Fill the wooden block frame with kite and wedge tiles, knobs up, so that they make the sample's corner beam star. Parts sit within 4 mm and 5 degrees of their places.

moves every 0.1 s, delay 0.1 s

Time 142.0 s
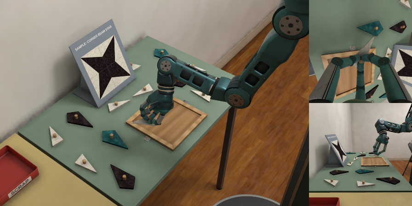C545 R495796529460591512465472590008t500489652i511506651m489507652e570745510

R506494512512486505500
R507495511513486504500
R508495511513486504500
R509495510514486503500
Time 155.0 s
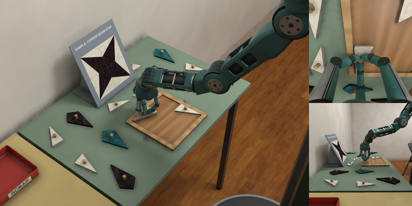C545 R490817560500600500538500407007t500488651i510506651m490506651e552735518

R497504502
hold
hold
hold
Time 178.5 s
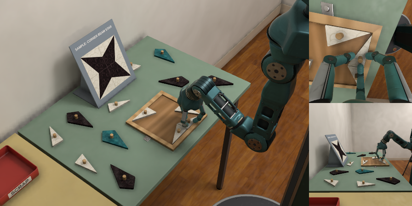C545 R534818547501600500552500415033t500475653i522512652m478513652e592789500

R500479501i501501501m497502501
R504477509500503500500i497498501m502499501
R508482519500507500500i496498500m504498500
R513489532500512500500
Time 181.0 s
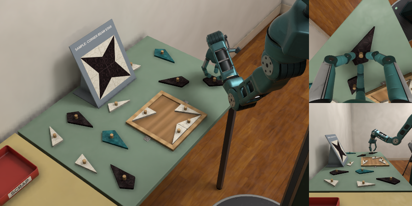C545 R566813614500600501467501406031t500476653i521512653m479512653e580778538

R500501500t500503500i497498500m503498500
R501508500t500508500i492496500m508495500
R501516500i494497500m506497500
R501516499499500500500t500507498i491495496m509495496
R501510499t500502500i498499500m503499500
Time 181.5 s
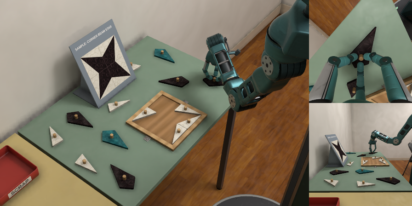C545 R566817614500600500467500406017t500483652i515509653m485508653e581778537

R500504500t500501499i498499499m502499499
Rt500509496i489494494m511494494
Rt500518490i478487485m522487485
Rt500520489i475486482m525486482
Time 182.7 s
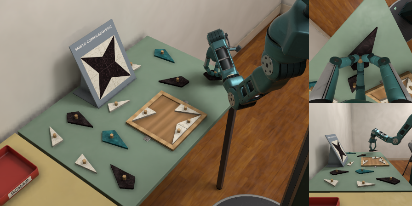C545 R566810614500600500467500406007t500488651i510506650m490506650e580777539

hold
R500500500
R499499499m520488486
R495494494500499500500
R490490486500498500500
R481489474500495500500
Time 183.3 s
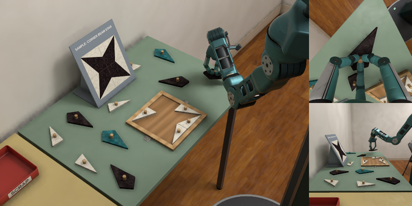C545 R565808612500600500468500405007t500488651i510506650m490506650e579777538

R474491464500493500500
R470495459500493500500
R469498458500493500500
R469499459499492500500
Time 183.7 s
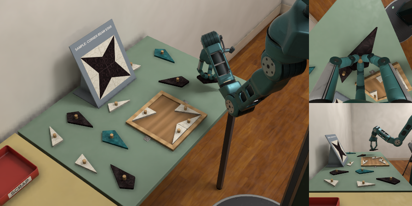C545 R554805598500600501476501403007t500488651i510506650m490506650e577781529

R469499459499492500500
R469500458499492500500
R470500458499492501500
R470500459499492501500
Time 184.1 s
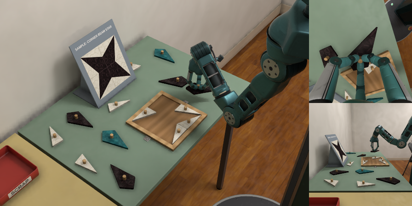C545 R542805580501600500488501401007t500488651i510506650m490506650e575784520

R470501459500493500500
R469504459500493500500
R471507460499493500500
R477510469499494500500
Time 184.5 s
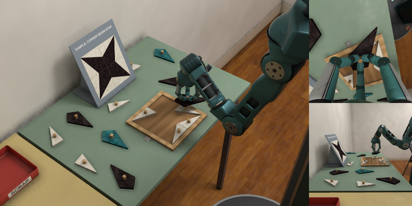C545 R531805565500600501497501400007t500488651i510506650m490506650e574785514

R484512479499496500500
R492514490
R497515497
R500512500
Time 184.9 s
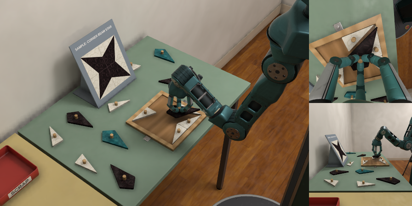C545 R524811555501600500503500400007t500488651i510506650m490506650e574786509

R500507500500500501500
hold
hold
hold
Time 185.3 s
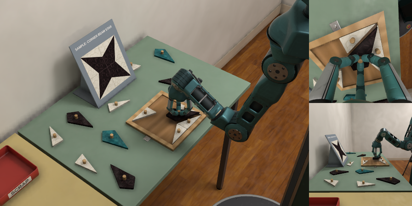C545 R524814555500600500503500400007t500488651i510506650m490506650e575786509

R501503500500499500500
R501506500
R501507500
R500506500
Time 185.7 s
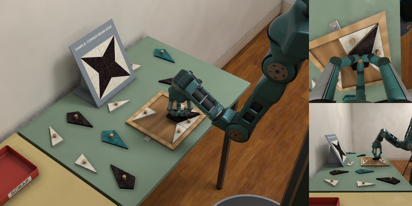C545 R524815555500600500504500400007t500488651i510506650m490506650e576786508

R500506500
R500506500i481489486m519487486
R502505500
R505503501m519487486
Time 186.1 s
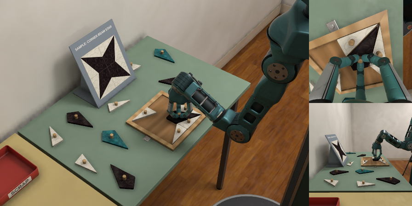C545 R524818555500600500504500400007t500488651i510506650m490506650e577787508

R505502501m520487486
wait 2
Rt500513493i485491490m516490490
Rt500504498i494497497m506496497
Rt500499500i501500500m499500500
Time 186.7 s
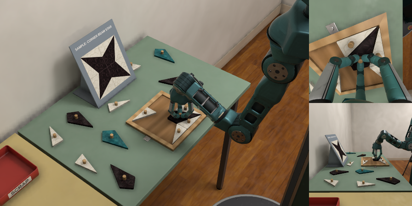C545 R525818556499600500504500400010t500486651i511506651m489506651e578787507

Rt500499500
Rt500498500i501501500m499501500
Rt500498500i502501500m498501500
Rt500493500i506503500m494504500
R500502499t500490501i509505501m491505501
Rt500489502i510506502m490506502
Rt500490502i509505502m491505502
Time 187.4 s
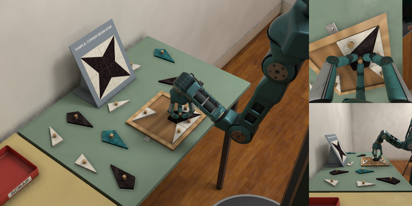C545 R525818556500600500504500400022t500480650i516510650m483510651e578787507

R500500500t500492502i508505502m492505502
R500490500t500498501i502501501m499501501
R500481500t500506499i493496498m507496498
R500483500t500514495i483490493m518490493
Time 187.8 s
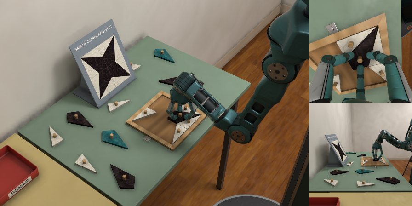C545 R525815556500600500504500400037t500473652i523513652m477513652e577787508

Rt500519492i477487487m523487487
Rt500498502i503501502m498501502
Rt500491505i512507507m487507507
Rm486508507
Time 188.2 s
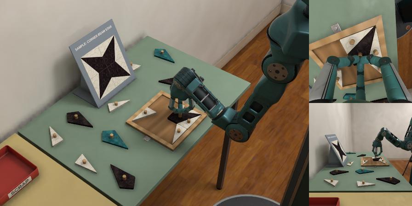C545 R525812556500600500504500400010t500484649i510506648m490506648e576786509

B507500500
B519500500
Rt500499500 B533500500
R496502501 B545500500
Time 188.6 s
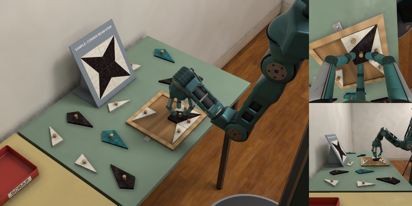C545 R522812557499600500504500400030t500477653i520512653m479512653e569786511

B555500500
B563500500
B566500500
B566500500
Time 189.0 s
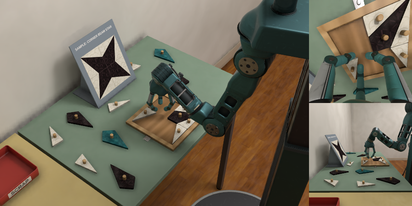C545 R502812563500600500504500400031t500476653i520512653m479512653e553786516

B563500500
B556500500
B546500500
B535500500
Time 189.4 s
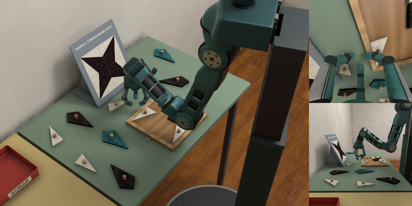C545 R474813572500600500504500400031t500476653i520512653m479512653e524786525

B522500500
hold
hold
hold
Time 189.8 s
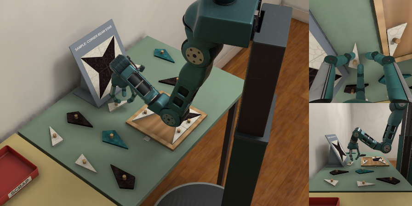C545 R467812574500600500504500400031t500476653i520512653m479512653e518786527

hold
hold
hold
hold
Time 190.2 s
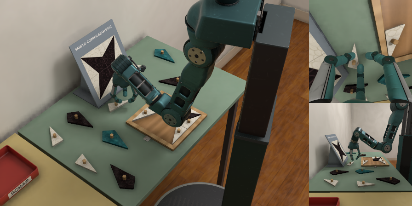C545 R468812574500600500504500400031t500476653i520512653m479512653e518786527

hold
R491494497
R479490494500501500500
R464490488500502500500
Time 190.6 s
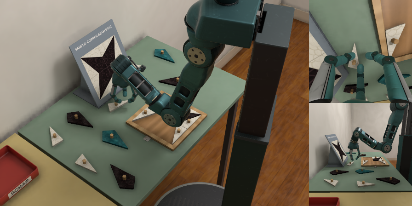C545 R466811573500600500504500400031t500476653i520512653m479512653e515785528

R453493481500503500500
R448496475500503500500
R449498472500503500500
R452500469
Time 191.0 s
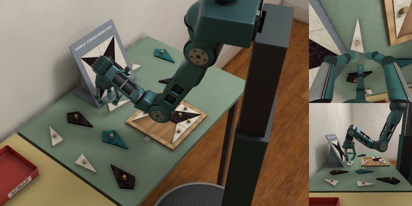C545 R447808565500600500500500400031t500476653i520512653m479512653e500780528

R454500466500502500500
R456501465500503500500
R457501466500503501500
R461501468499502501500
